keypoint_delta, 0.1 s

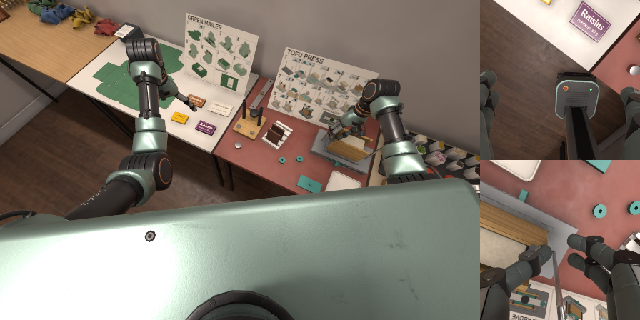R 405 658 387, -10 99 -10, -99 -11 -5, 16, tips 0 -17 145, 12 16 146, -12 16 147. L -253 567 451, 0 100 0, 99 0 11, 126, tips 0 75 145, 12 -74 147, -12 -74 147. Base. Camera 832, 0 92 39, 100 0 0

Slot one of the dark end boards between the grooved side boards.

R453503514484501496490499527t500500500i500500500m500499500 L500500499 B500500500
